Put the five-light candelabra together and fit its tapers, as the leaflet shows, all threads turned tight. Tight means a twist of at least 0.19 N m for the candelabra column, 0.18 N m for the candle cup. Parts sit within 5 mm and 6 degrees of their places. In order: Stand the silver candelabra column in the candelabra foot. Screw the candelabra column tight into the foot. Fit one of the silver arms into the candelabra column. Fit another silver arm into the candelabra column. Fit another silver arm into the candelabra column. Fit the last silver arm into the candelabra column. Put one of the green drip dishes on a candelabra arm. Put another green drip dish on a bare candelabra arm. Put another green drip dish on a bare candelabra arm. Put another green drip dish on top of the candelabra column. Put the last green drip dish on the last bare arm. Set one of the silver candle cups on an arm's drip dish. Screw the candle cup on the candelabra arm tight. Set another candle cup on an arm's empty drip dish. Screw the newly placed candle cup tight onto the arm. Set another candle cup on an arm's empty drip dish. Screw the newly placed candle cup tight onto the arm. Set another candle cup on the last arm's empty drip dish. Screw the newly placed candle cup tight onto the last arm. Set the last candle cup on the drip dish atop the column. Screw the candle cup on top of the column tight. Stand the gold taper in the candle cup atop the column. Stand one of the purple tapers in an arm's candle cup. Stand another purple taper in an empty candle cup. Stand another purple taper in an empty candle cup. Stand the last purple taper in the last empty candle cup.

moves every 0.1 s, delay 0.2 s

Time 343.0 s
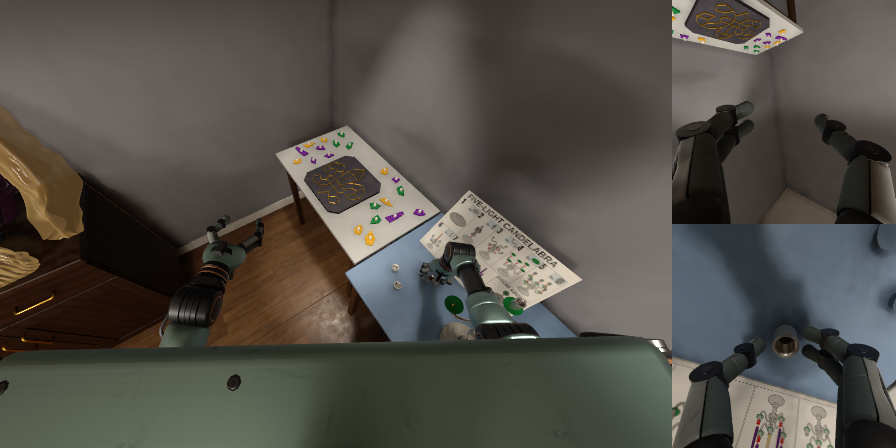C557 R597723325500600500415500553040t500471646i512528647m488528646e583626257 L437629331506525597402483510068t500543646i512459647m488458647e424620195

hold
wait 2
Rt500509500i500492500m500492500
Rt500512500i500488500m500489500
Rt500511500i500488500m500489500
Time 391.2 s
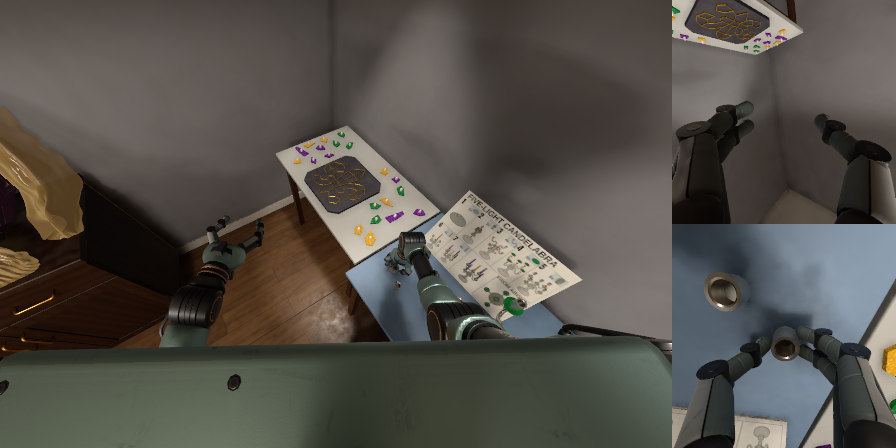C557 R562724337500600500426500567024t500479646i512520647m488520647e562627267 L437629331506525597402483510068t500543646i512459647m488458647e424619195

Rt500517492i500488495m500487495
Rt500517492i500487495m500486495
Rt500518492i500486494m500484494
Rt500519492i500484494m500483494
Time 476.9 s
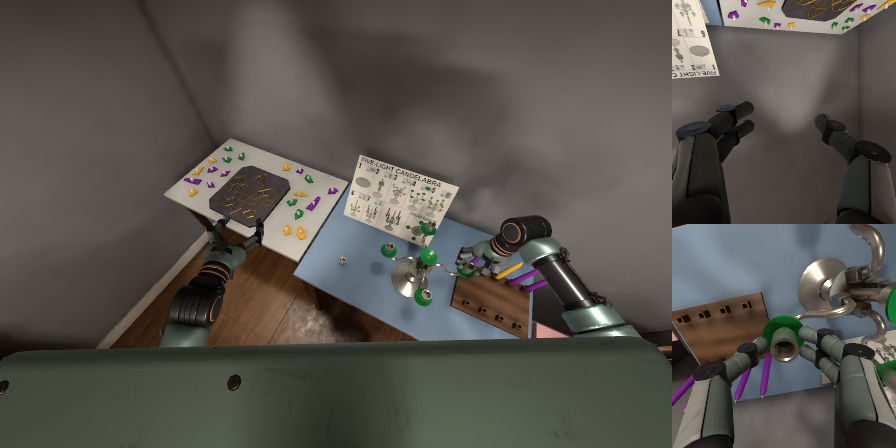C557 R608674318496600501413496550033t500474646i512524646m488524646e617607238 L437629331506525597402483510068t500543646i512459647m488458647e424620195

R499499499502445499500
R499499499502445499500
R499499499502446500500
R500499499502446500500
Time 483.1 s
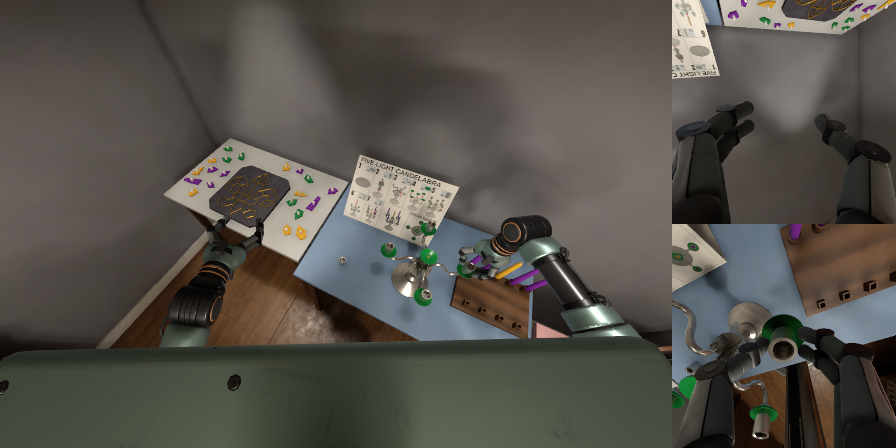C557 R608674318496600501577503436031t500475646i512523646m488523646e617607239 L437629331506525597402483510068t500543646i512459647m488458647e424620195

R499499500502444499500t500499500
R499499500502444500500i500502501m500501500
R500499499502444500500
R500499499502444499500
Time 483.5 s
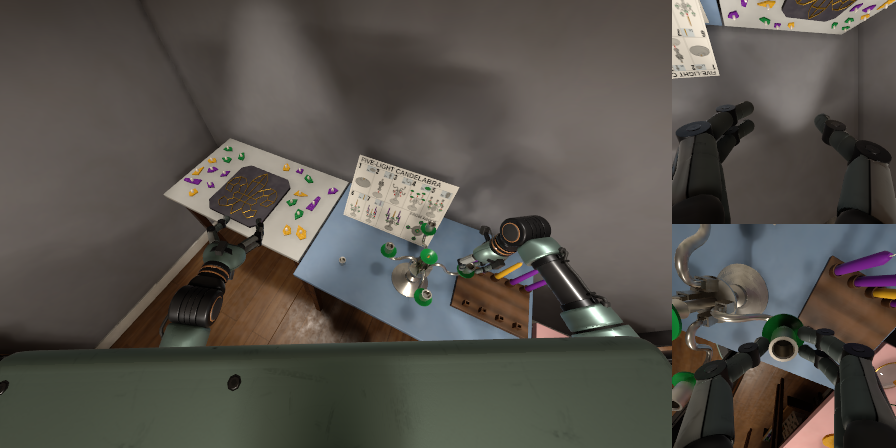C557 R608674318497600501599503513031t500475646i512523646m488524646e617607238 L437629331506525597402483510068t500543646i512459647m488458647e424620195

R499499499502443499500
R499499499502445499500
R499498499502445499500
R499499499502444499500
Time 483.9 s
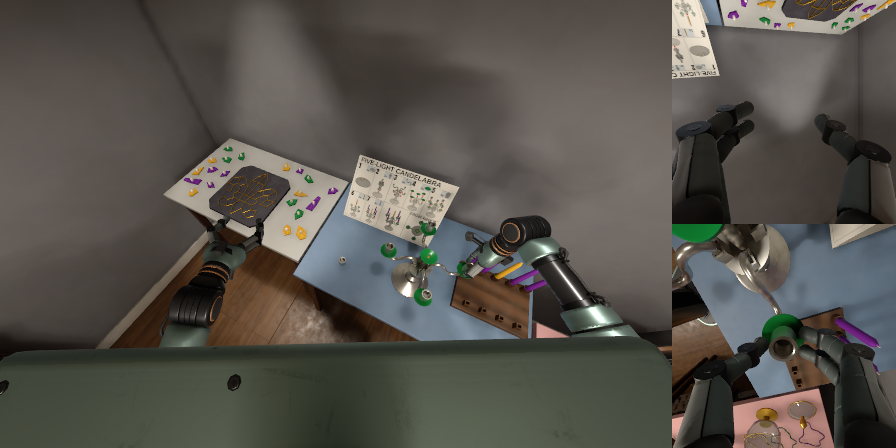C557 R608674318497600501550501587033t500474646i512525647m488524646e617607238 L437629331506525597402483510068t500543646i512459647m488458647e424620195

R500499499502444500500
R500499499502443500500
R500499499502443499500
R499499499502443499500
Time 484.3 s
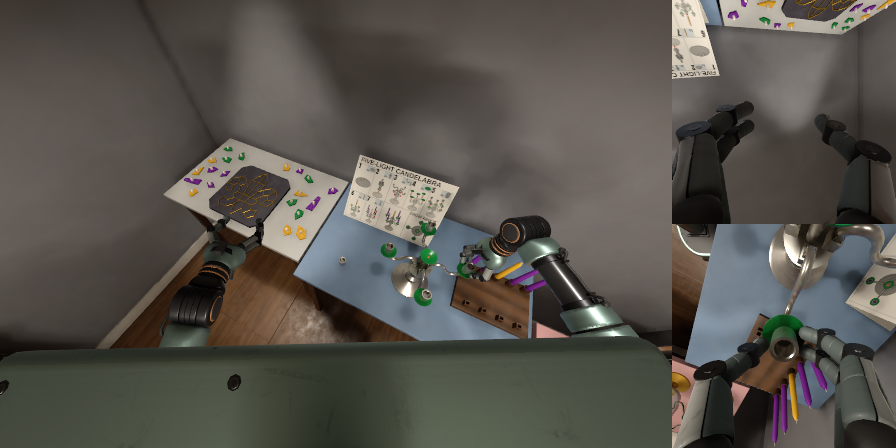C557 R608674318497600501482498598033t500474646i512525647m488524646e617607238 L437629331506525597402483510068t500543646i512459647m488458647e424620195

R499499499502444500500
R499499500502443500500
R499499500503444499500
R499499499503447499500
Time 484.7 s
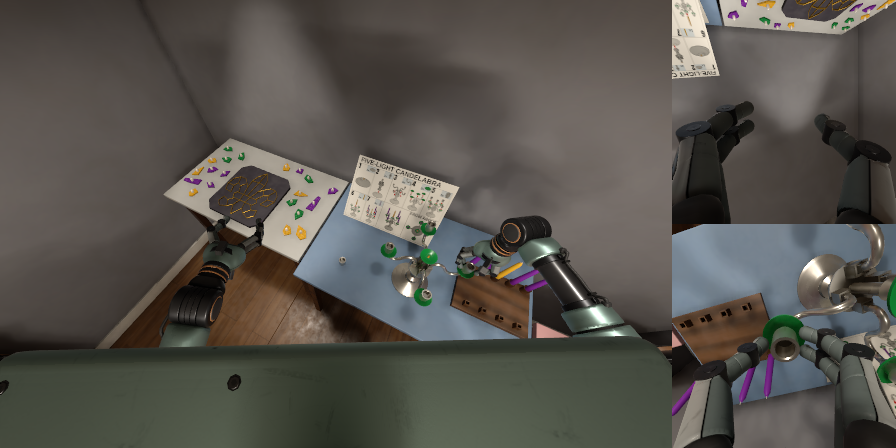C557 R608674318496600501416496554033t500474646i512525647m488524646e617607238 L437629331506525597402483510068t500543646i512459647m488458647e424620195

R500499499501466499500
R499499499500487500500
R499499499
hold
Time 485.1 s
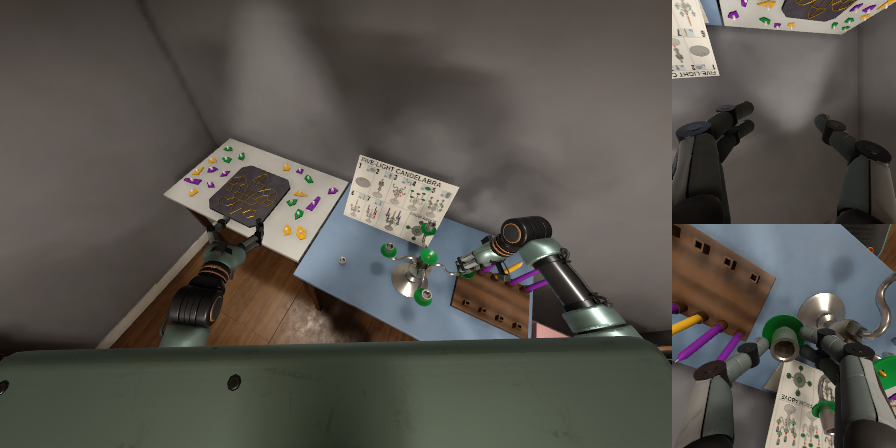C557 R608674318496600501401496488033t500474646i512525647m488524646e617607238 L437629331506525597402483510068t500543646i512459647m488458647e424620195

Rt500505500i500495500m500496500
Rt500506500m500490500
R499499500500501500500t500506500i500494500m500495500
Rt500501500i500494500m500495500
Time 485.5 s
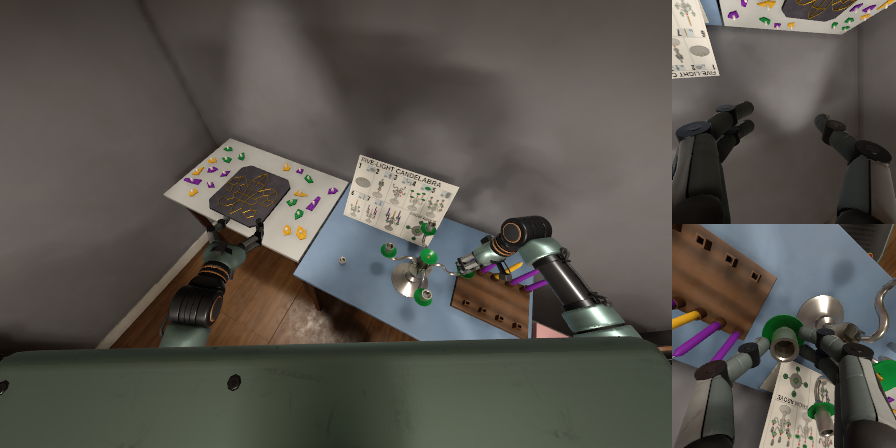C557 R608674318496600501401496486029t500477646i512523647m488523647e617607238 L437629331506525597402483510068t500543646i512459647m488458647e424620195

R498499500500502500500i500494500m500500499
R498499499500507500500t500510496i500494498m500493498
R499499499500514500500t500519493i500490496m500488496
R499499499499528500500t500516494i500494496m500491497
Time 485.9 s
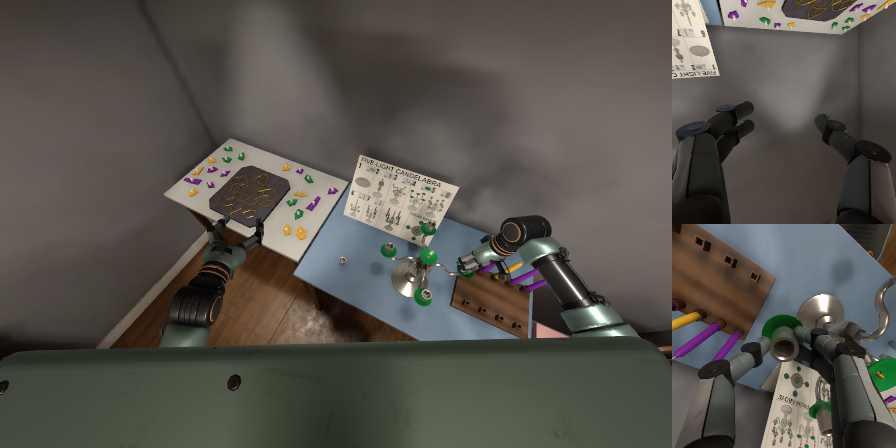C557 R608674318496600501401496489023t500477646i512518647m488518646e617607239 L437629331506525597402483510068t500543646i512459647m488458647e424620196

R499499499499541500500t500515494i500492496m500491497
R499499500498548500500t500515494i500491496
R499499499498549501500t500517493i500489496m500489496
R499499500499549501500t500518493i500488496m500487496
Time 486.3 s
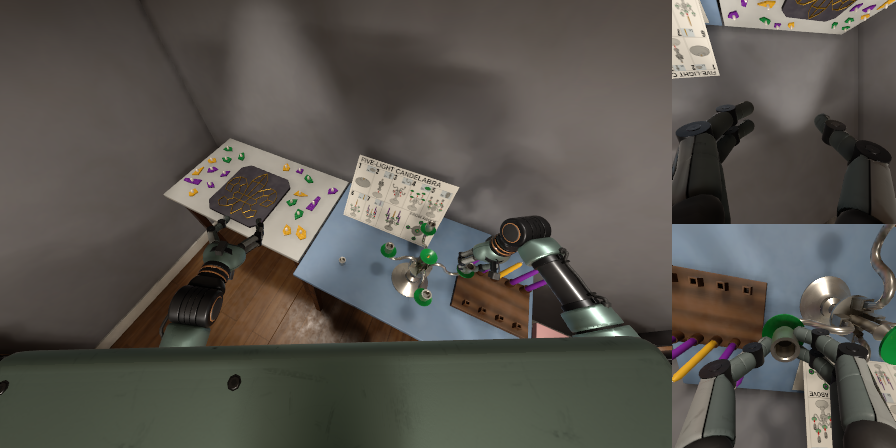C557 R608674318497600501406496533020t500480645i512518646m488517646e617607238 L437629331506525597402483510068t500543646i512459647m488458647e424620196

R499499499498548501500t500519492i500487495m500486495
R499499499499539500500i500486495
R499499500499529500500t500520492m500485495
R499499499499525500500
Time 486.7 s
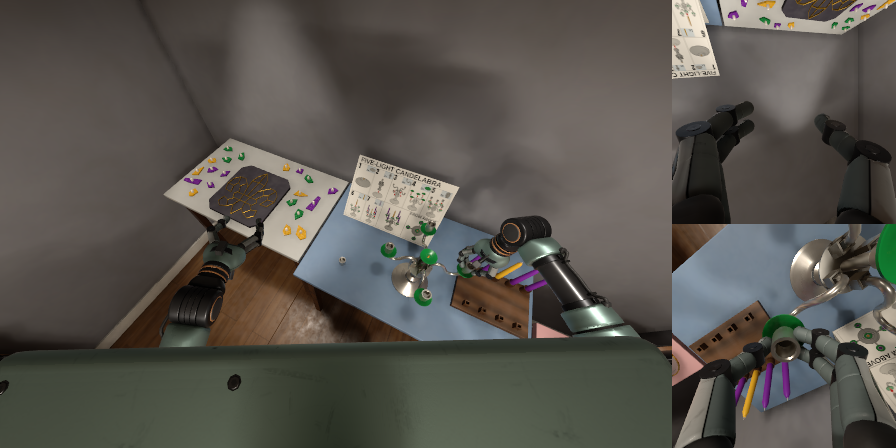C557 R608674318496600501448497585020t500481645i512518646m488517646e617607238 L437629331506525597402483510068t500543646i512459647m488458647e424620196

R498498499499523501500m500485494
R499499499499522500500t500521491i500485494
R499499500500522500500m500484494
R499499500500523500500i500484494
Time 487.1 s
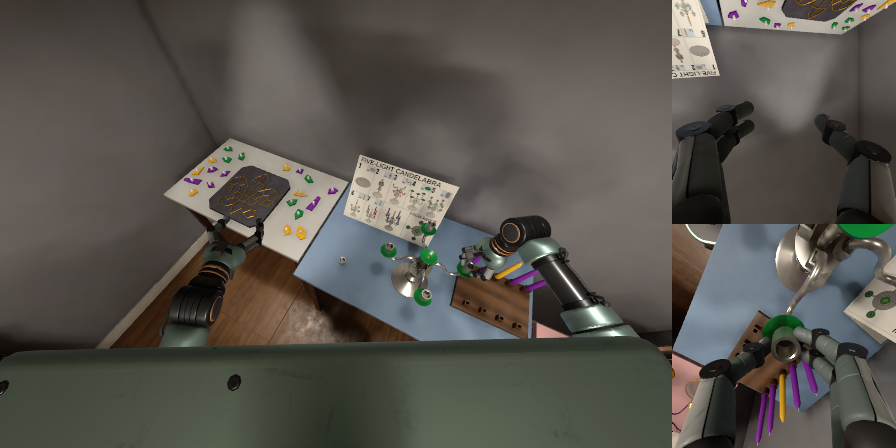C557 R608674318496600501482498598020t500481645i512518646m488517646e617607238 L437629331506525597402483510068t500543646i512459647m488458647e424620195

R499498499499523501500
R499498499499522501500
R499499499499522500500
R499499499499523500500
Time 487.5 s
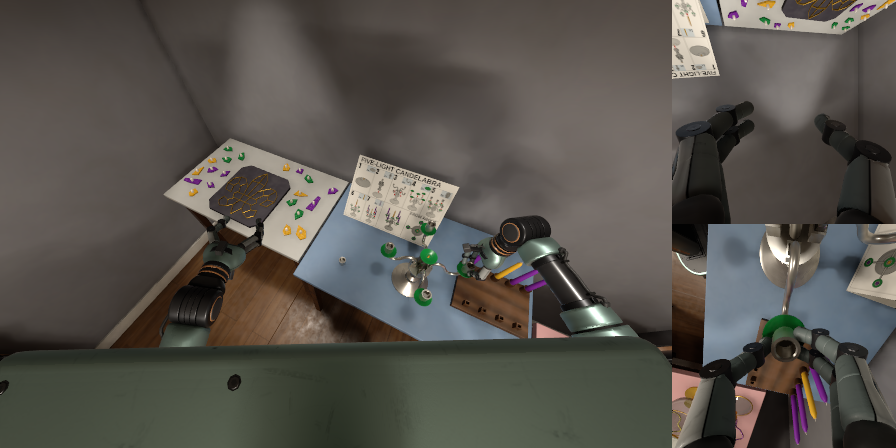C557 R608674318496600501519500598020t500481645i512518646m488517646e617607239 L437629331506525597402483510068t500543646i512459647m488458647e424620195

R499498499500523500500
R499498499500523500500
R500499499499522500500
R500499500499517500500
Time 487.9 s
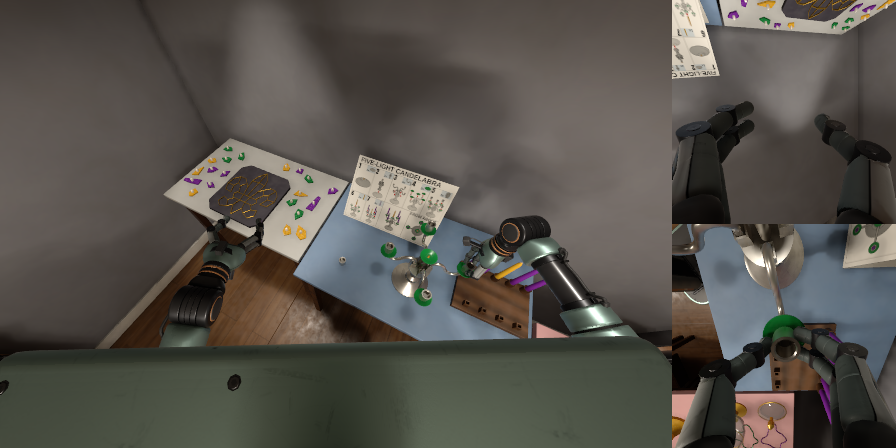C557 R608674318497600501546500589020t500481645i512518646m488517646e617608238 L437629331506525597402483510068t500543646i512459647m488458647e424620195

R500498500500511500500
R499498499500508500500
R499499499500497500500
hold
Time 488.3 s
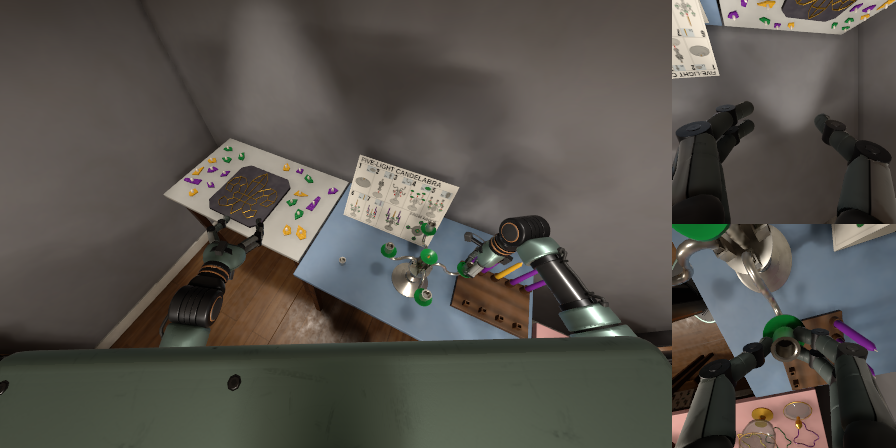C557 R608674318497600501564501577020t500481645i512518646m488517646e617608238 L437629331506525597402483510068t500543646i512459647m488458647e424620195

R500499499
hold
hold
R499499499500506500500
R499499499500512500500
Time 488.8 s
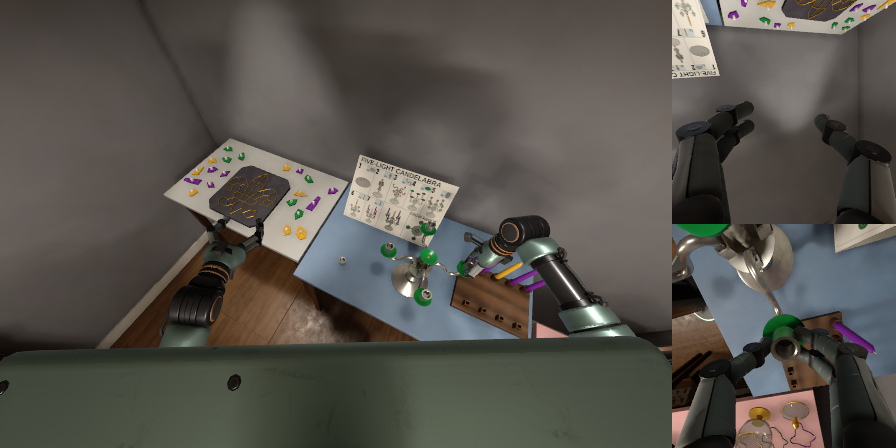C557 R608674318497600501561501579019t500481645i512518646m488517646e616608239 L437629331506525597402483510068t500543646i512459647m488458647e424620195

R499499499499516500500
R499499499499516500500
R500499500500516500500
R500499500500516500500
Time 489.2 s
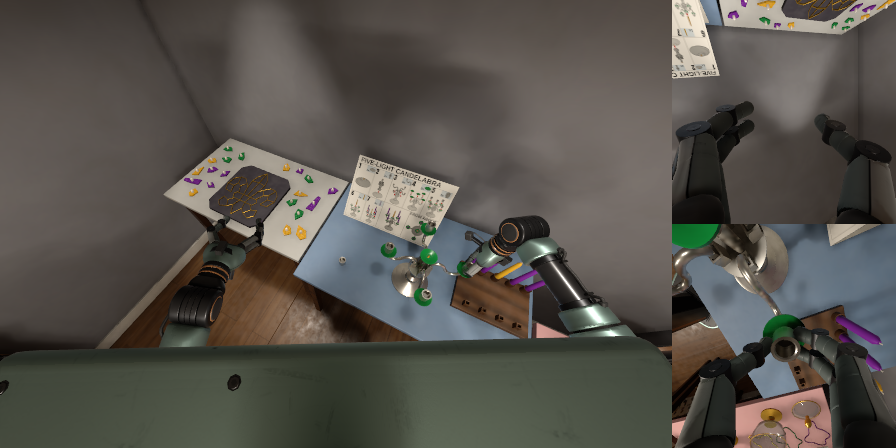C557 R608674318497600501572502570019t500481645i512518646m488517646e616608239 L437629331506525597402483510068t500543646i512459647m488458647e424620196

R500499499500516500500
R500499499500515500500
R500499499500510500500i500485495m500483493
hold
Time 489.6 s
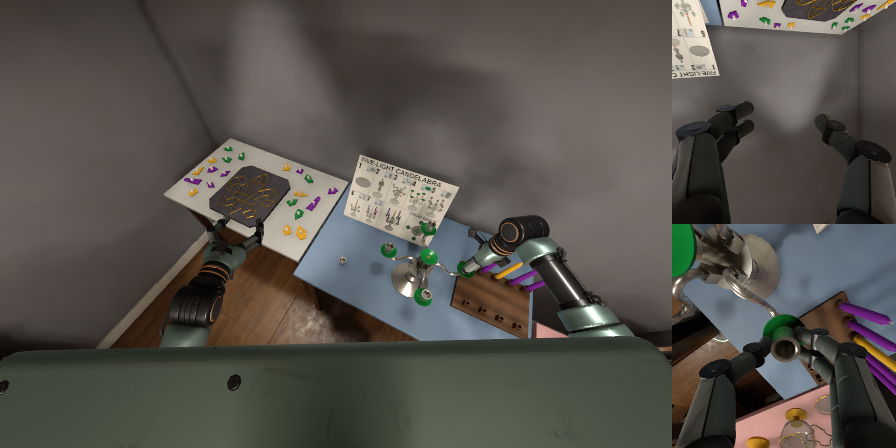C557 R608674318497600501585502552020t500481645i512518646m488517646e616608239 L437629331506525597402483510068t500543646i512459647m488458647e424620195

hold
Rt500516494i500489496m500487495
Rt500506499i500496499m500495499
Rt500499500i500501500m500501500
Rt500498500i500502500m500502500
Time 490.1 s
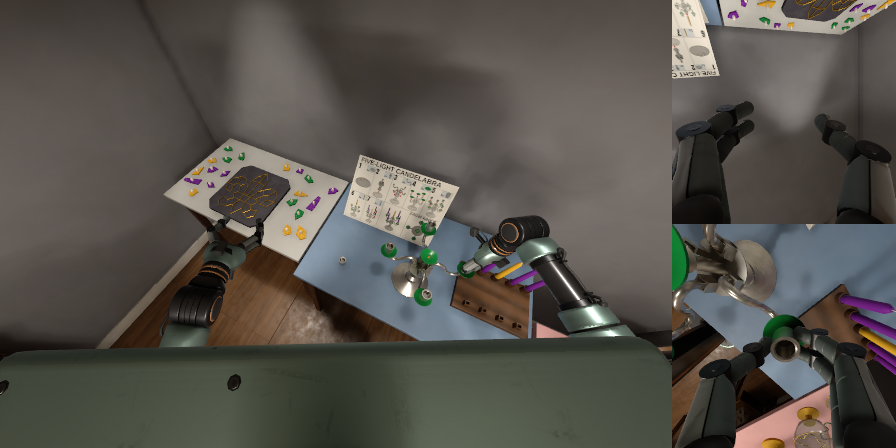C557 R608674318497600501589502545020t500480645i512517646m488517646e617608239 L437629331506525597402483510068t500543646i512459647m488458647e424620195

Rt500497500i500503500m500503500
R499499499t500497500i500504500m500504500
Rt500492499i500509500m500509500
Rt500494499
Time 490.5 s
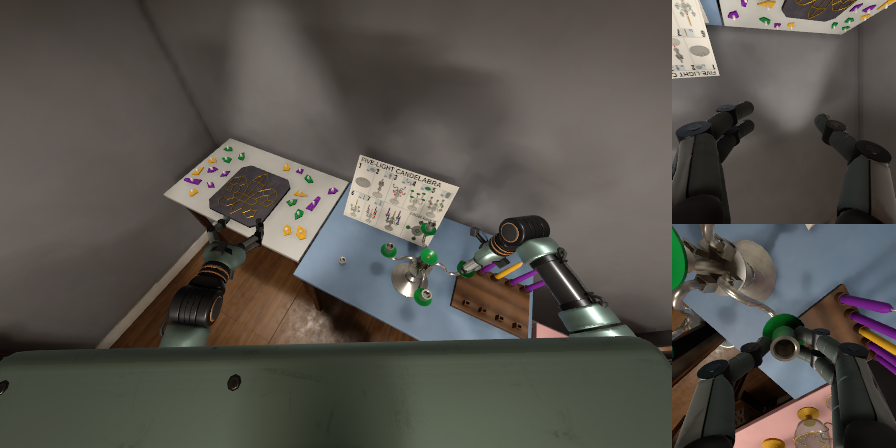C557 R608674318497600501590502544025t500477646i512520647m488519646e616608239 L437629331506525597402483510068t500543646i512459647m488458647e424620195

Rt500496500
Ri500502500
hold
hold
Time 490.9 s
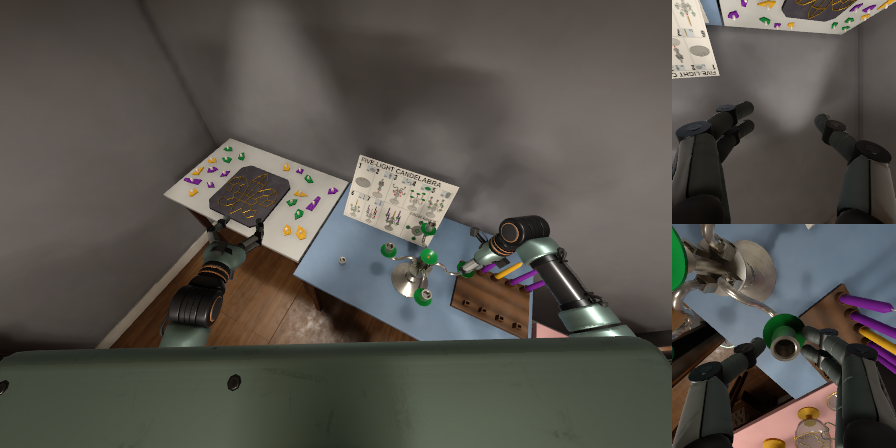C557 R608674318497600501590502544041t500470646i512528647m488528646e616608239 L437629331506525597402483510068t500543646i512459647m488458647e424620195

R499492499
R499485499
R500480499
R500478499500499501500
R499472500500496501500
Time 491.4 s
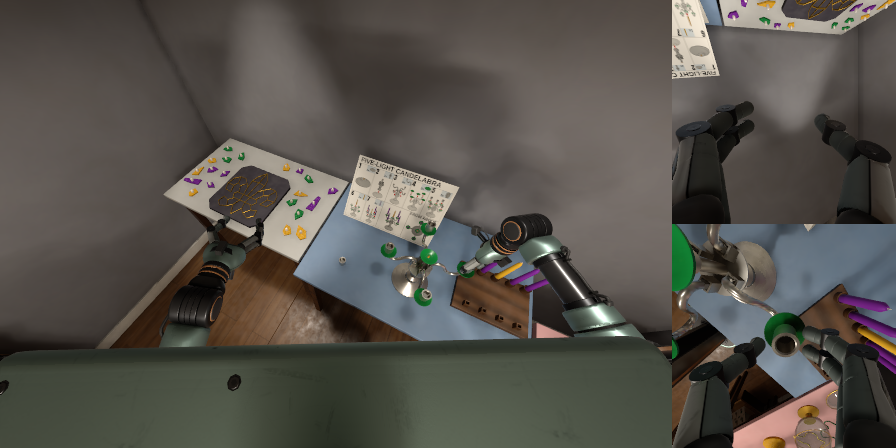C557 R608671318497600501590502544041t500470646i512528647m488528646e618606239 L437629331506525597402483510068t500543646i512459647m488458647e424620195

R499469500500494500500
R499474499500494500500
R499482499500495500500
R499490499
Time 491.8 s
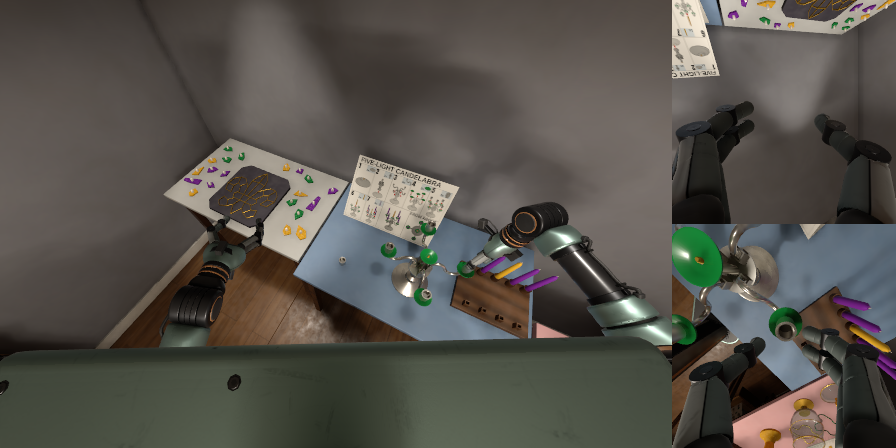C557 R608661318497600501587502548041t500470646i512528647m488528646e625598240 L437629331506525597402483510068t500543646i512459647m488458647e424620195

hold
hold
hold
B501503499
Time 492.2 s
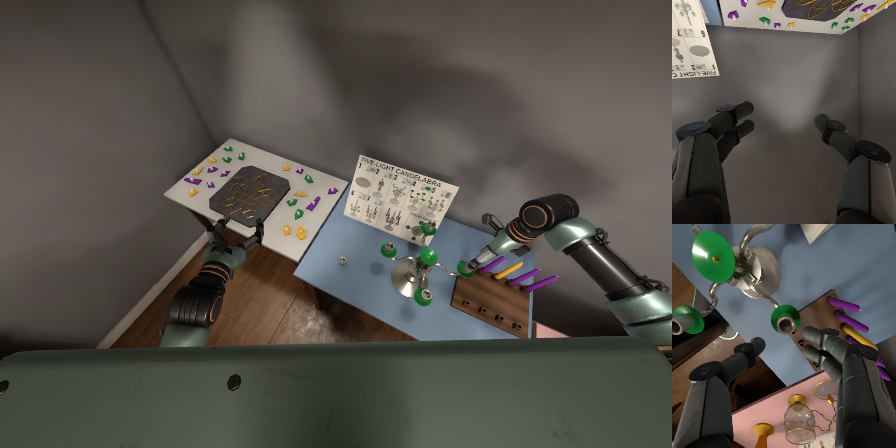C557 R608656318497600501585502552041t500470646i512528647m488528646e628593240 L437629331506525597402483510068t500543646i512459647m488458647e424620195

B503510497
B506521494
B509532490
B511542487
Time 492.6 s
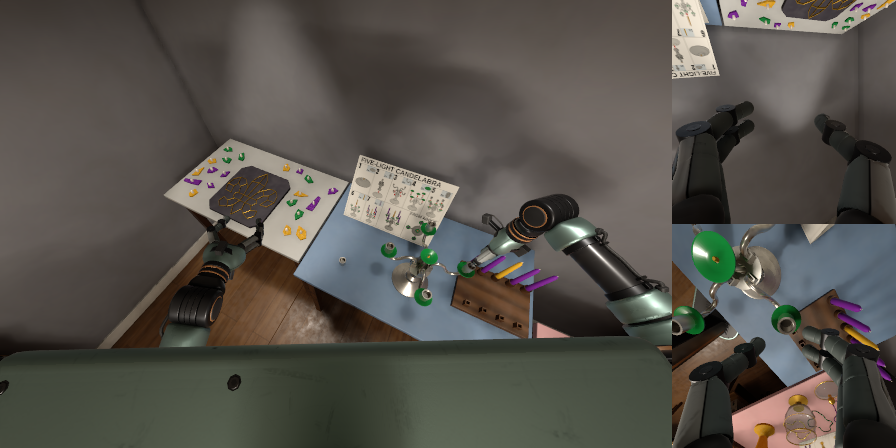C557 R607656318496600501585503552041t500470646i512528647m488528646e626593241 L436628331506525597402482510068t500543646i512459647m488458647e423620196

B514551484
B516557483
B518562481
B519565480
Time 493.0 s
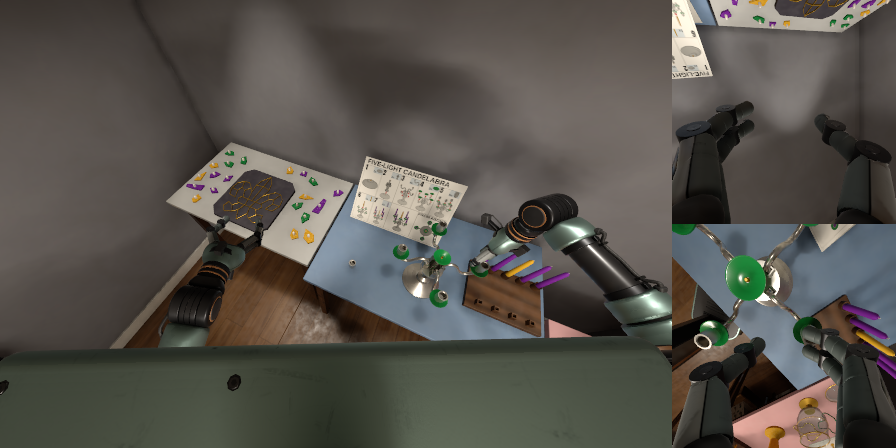C557 R607656318497600501585503552041t500470646i512528647m488528646e627594241 L436629331506525597402483510068t500543646i512459647m488458647e422619196

B519565479
B519565480
B518562481
B516557482
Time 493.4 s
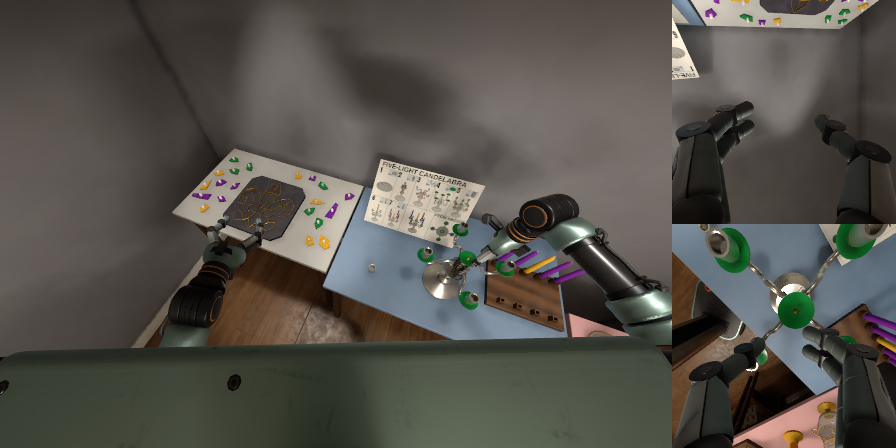C557 R608656318497600501585503552041t500470646i512528647m488528646e628593240 L437629331506525597402483510068t500543646i512459647m488458647e424620196

B514549484
B511540488
B508530491
B505519494
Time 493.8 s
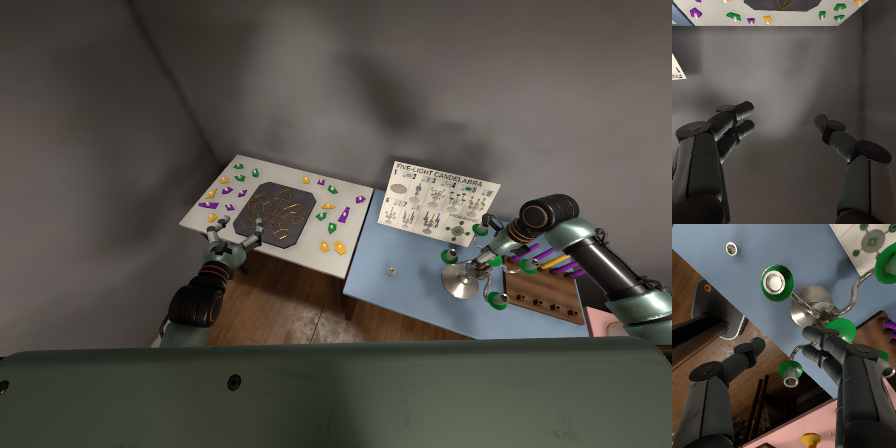C557 R609656318497600501585502552041t500470646i512528647m488528646e630593240 L437629331506525597402483510068t500543646i512459647m488458647e426620195

B503509497
hold
hold
hold
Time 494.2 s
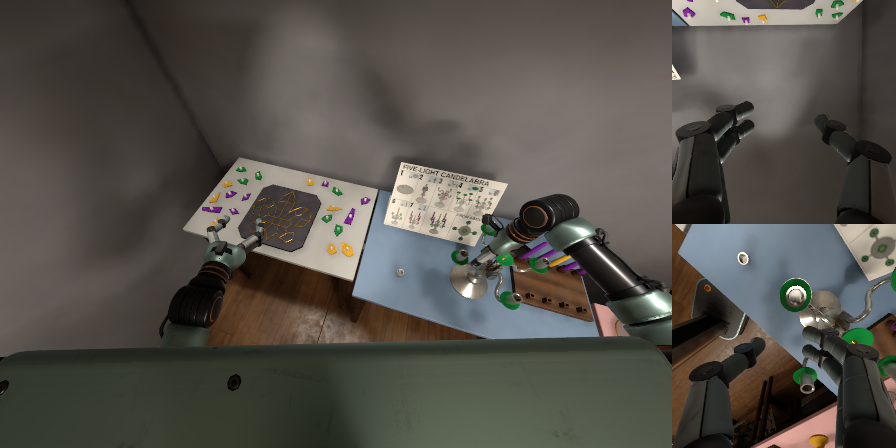C557 R609656318497600501585502552041t500470646i512528647m488528646e629593240 L437629330506525597402483510068t500543646i512459647m488458647e425619195

R499499499
hold
hold
hold
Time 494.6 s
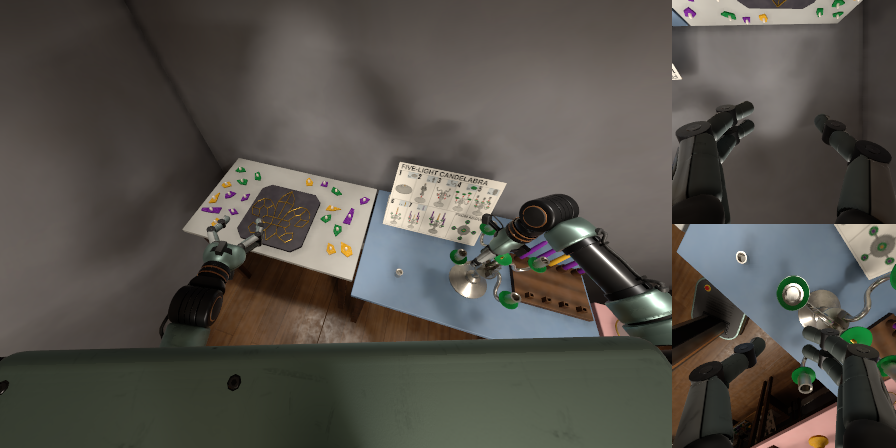C557 R608656318496600501585503552041t500470646i512528647m488528646e627593240 L436629331506525597402483510068t500543646i512459647m488458647e423620196

hold
hold
R492503498500488500500
R482507496501475500500
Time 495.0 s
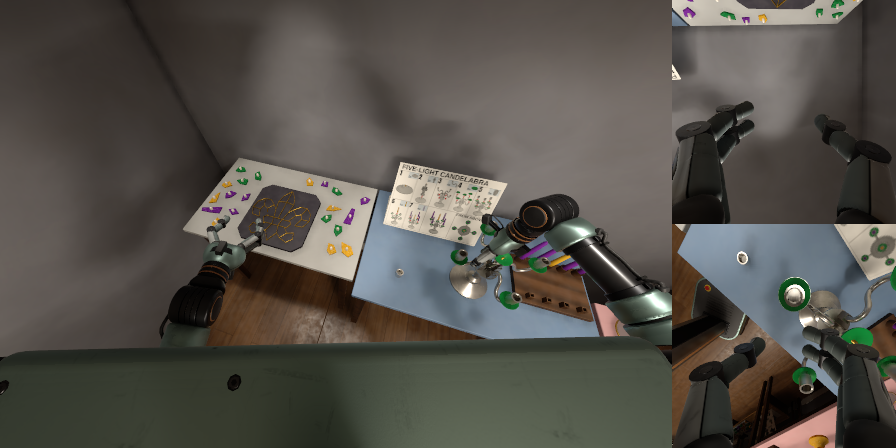C557 R608656318497600501585502552041t500470646i512528647m488528646e628593240 L437629331506525597402483510068t500543646i512459647m488458647e424620195

R469515495501468499500
R459522494501467499500
R456530497502467500500
R459537500502467500500
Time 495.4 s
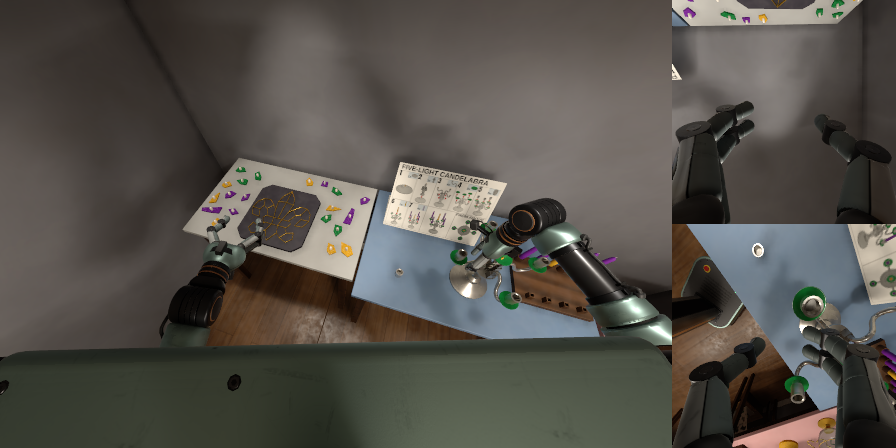C557 R601660317497600500566502575041t500470646i512528647m488528646e621602239 L437629331506525597402483510068t500543646i512459647m488458647e424620195

R463543505501467499500
R466545511501466498500
R468546517501464498500
R469547521501462498500
